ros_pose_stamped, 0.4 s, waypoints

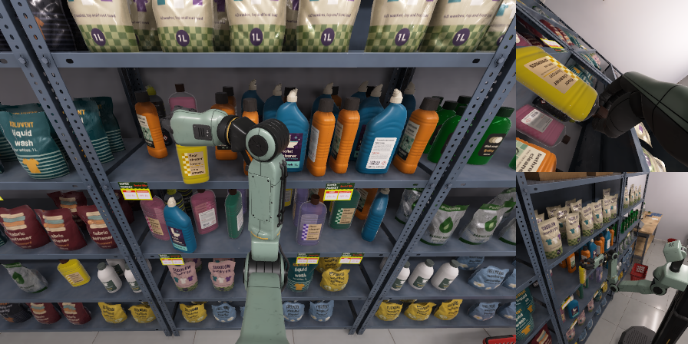R 655 185 1347, 92 39 4, -39 92 0, 24, tips 21 35 148, 30 79 149, 9 78 149, -13 51 67. Base. Head 0 31. Camera 121 0 1512, 85 0 -52, 0 -100 0
pose: {position: {x: 0.6551, y: 0.1847, z: 1.3468}, orientation: {x: -0.140, y: 0.679, z: 0.143, w: 0.706}}
gripper: {position: 0.0244}
thumb: {thumb_x: 0.0208, thumb_y: 0.0350, thumb_z: 0.1483}
index: {index_x: 0.0304, index_y: 0.0787, index_z: 0.1494}
middle: {middle_x: 0.0085, middle_y: 0.0783, middle_z: 0.1491}
ring: {ring_x: -0.0135, ring_y: 0.0508, ring_z: 0.0673}
base: {forward: 0.0000, left: 0.0000, turn_left: 0.000}
head: {pan: 0.000, tilt: 0.550}

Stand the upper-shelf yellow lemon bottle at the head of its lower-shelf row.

pose: {position: {x: 0.5920, y: 0.1821, z: 1.3339}, orientation: {x: -0.140, y: 0.679, z: 0.144, w: 0.706}}
gripper: {position: 0.0103}
thumb: {thumb_x: 0.0197, thumb_y: 0.0620, thumb_z: 0.1383}
index: {index_x: 0.0287, index_y: 0.0651, index_z: 0.1455}
middle: {middle_x: 0.0076, middle_y: 0.0655, middle_z: 0.1442}
ring: {ring_x: -0.0135, ring_y: 0.0518, ring_z: 0.0673}
